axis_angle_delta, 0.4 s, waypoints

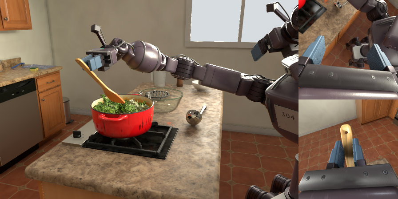R 980 -303 1302, 82 54 -19, 55 -83 -2, 21. L 487 18 1344, -27 -76 -60, -96 28 8, 94. Camera 1195 527 1436, -45 -84 -30, -88 48 0

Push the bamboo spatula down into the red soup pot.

right position: -0.1 -0.2 0.3; rotation: 0.33 -0.53 0.78 5.2; gripper: 0.0
left position: 0.0 0.0 0.0
